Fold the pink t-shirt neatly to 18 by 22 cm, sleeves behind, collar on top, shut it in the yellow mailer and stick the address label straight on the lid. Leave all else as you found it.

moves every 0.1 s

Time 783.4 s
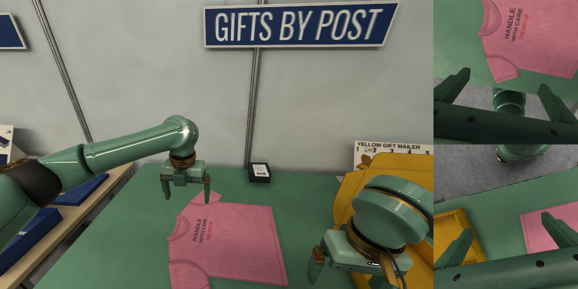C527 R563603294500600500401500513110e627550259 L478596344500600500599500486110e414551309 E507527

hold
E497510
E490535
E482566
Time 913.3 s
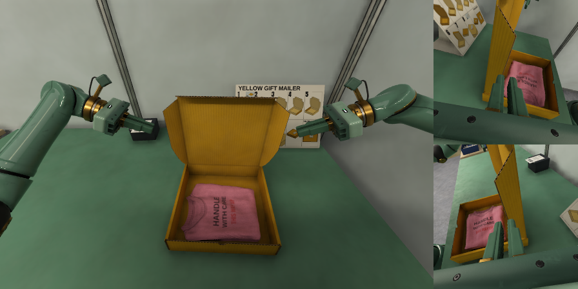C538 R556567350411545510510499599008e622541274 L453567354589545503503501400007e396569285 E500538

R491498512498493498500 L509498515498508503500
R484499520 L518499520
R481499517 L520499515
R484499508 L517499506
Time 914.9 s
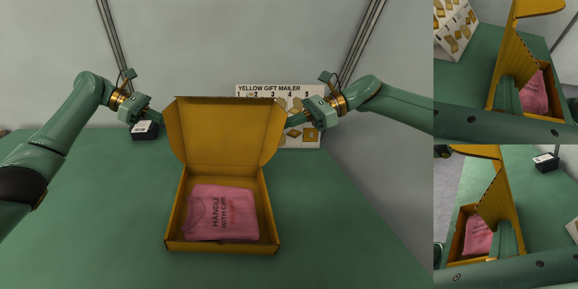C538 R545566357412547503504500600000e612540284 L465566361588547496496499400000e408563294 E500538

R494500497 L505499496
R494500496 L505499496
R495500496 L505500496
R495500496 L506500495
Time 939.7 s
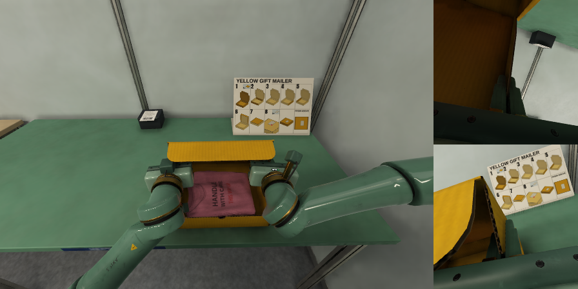C538 R534585349502512599600508497003e600549293 L468585347492513599401508491002e423614254 E500538

R501504496503501500500 L499505497503498501500
R501504496503501500500 L499505497504499501500
R500504496503501500500 L498505496504499501500
R500503497503501500500 L498505496503498501500
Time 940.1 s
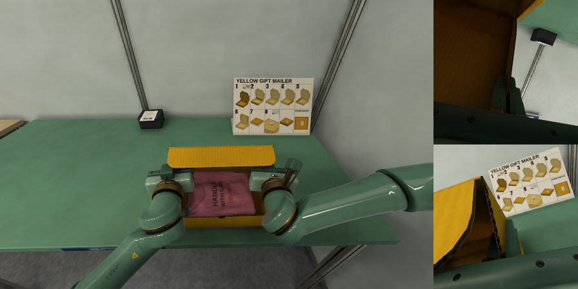C538 R534586348503507600600508497003e599553293 L468587346492508599401508491002e421615251 E500538

R501504497503501500500 L499505497503498501500
R501504497503501500500 L499505497504499501500
R501504496503501500500 L499505497504499501500
R501503496503501500500 L499504497503498500500
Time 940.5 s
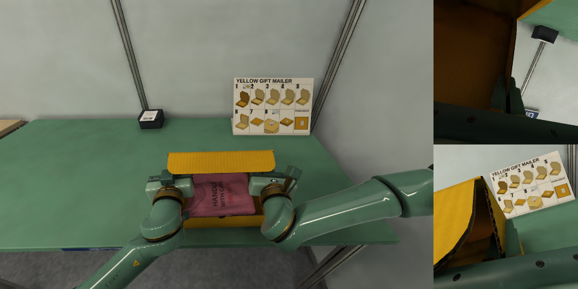C538 R534588347503503600600508497003e599556292 L468589345492503600401508492002e419615249 E500538

R501504496503501500500 L499504497503498500500
R501504497503501500500 L499505497504498501500
R500504497503501500500 L498505497504499501500
R500504497503501500500 L498505497503499501500
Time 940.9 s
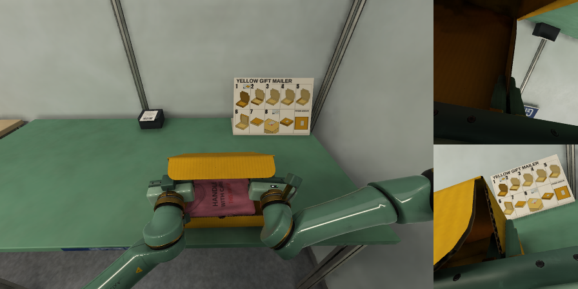C538 R534590345503498600600508497003e598559292 L468590343492498600401509492002e418615247 E500538

R501504497503501500500 L499504497503498500500
R501504497503501500500 L499504497504498500500
R501504497503501500500 L499505497504498501500
R501504497503501500500 L499505497503498501500
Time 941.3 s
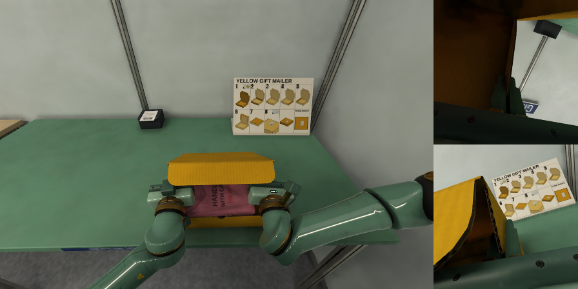C538 R534592344503493600600509498003e598562291 L468592342492493599401509492002e417615246 E500538

R501504497503501500500e498506500 L499505497503499500500
R500503498503501500500e496505501 L499504497503499500500
R500501499
hold
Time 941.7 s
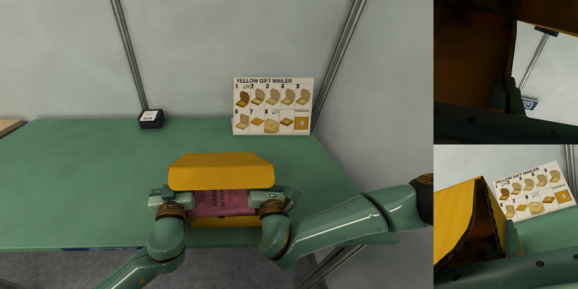C538 R534593343503490599600509498003e597564291 L468594341492490599401509493002e416615245 E500538

hold
R501499500500501500526
hold
hold
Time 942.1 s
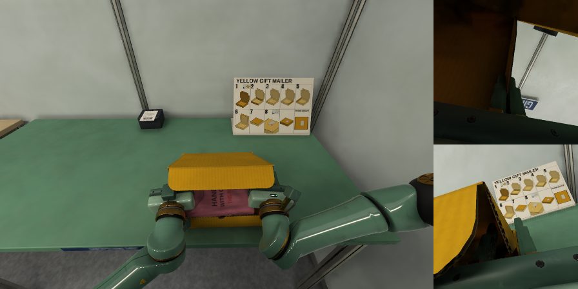C538 R535593343503490599600509498029e597564292 L468594341491490599401508492002e416615245 E500538

hold
R500500498
R500501487
R500503474
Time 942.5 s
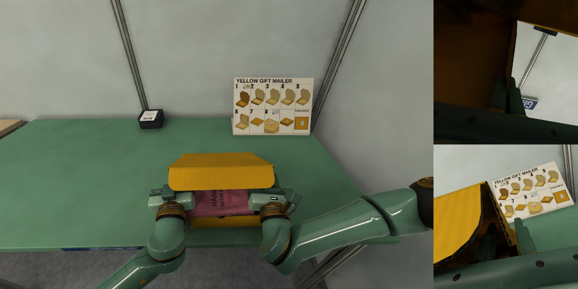C538 R535594340503490599600509497029e597565291 L468594341491490599401509492002e416615245 E500538

R501504463
R503504459500500500503
R507502469499501502500e508517487
R513502484498502505500e510507489
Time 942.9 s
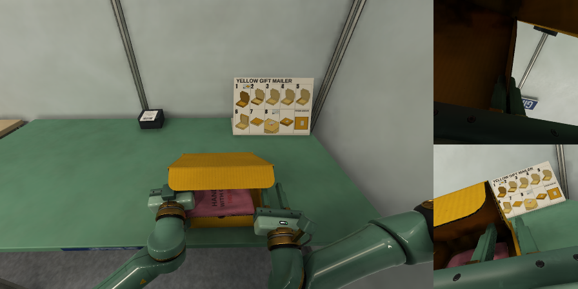C538 R537595326504492600599511496032e601574285 L468593341491490599401509492002e416615245 E500538

R528502496496504509500e522494486
R545501501494505511500e534481481
R553501504492506512500e540471477
R552501505492506513503e537469475
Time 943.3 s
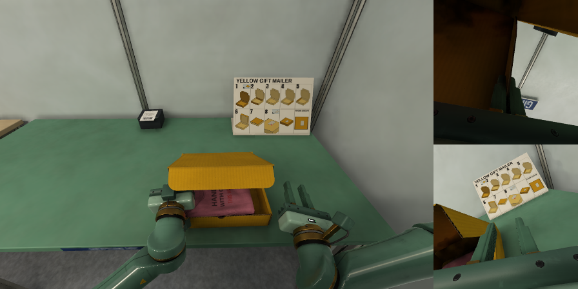C538 R555596327512503599596526488032e613567277 L468594341491490599401509492002e416616245 E500538

R538500506492506513500
R521500507492507513505
R508497510491507513500
R503494512491507514505
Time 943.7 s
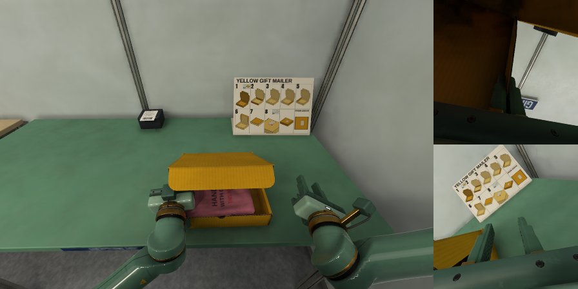C538 R564595331519518596587542475044e621560272 L468594341491490599401509492002e416615245 E500538

R501490514491507514500
R500487516491506514504
R499485516491506514500
R499483515491507514505e499483506
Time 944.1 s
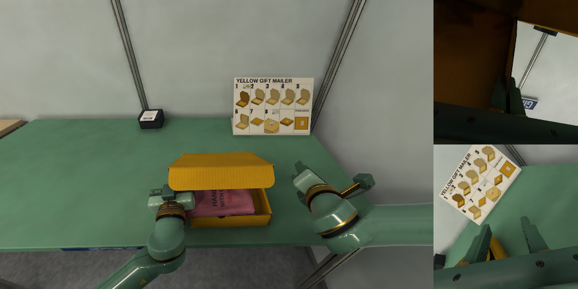C538 R564590337522535591574554461053e621555273 L468594341491490599401509492002e416615245 E500538

R498483513491507514500e499483506
R497483510491506514506e498483505
R496484505491506514500
R494485500492506514506
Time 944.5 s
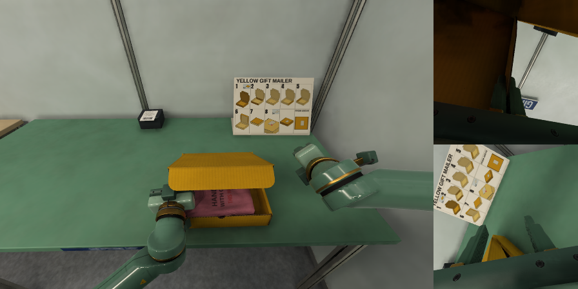C538 R562583341522552583557562446065e620548275 L468594341491490599401509492002e416615245 E500538

R486484492492506513500
R477483485492506512507
R468482480492505512500
R462482477493505512507
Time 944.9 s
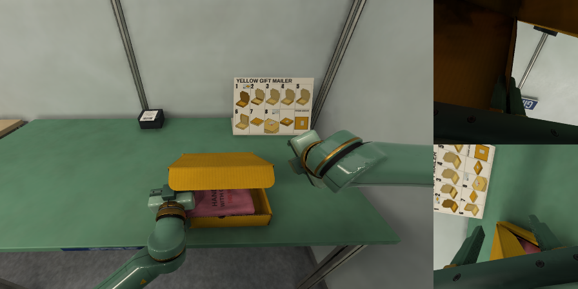C538 R552576334517564575541564435079e616542281 L468594341491490599401508492002e416615245 E500538

R457483476493505512500e469469525
R454485477492506512506
R454488480492506512500
R455493484492505512500
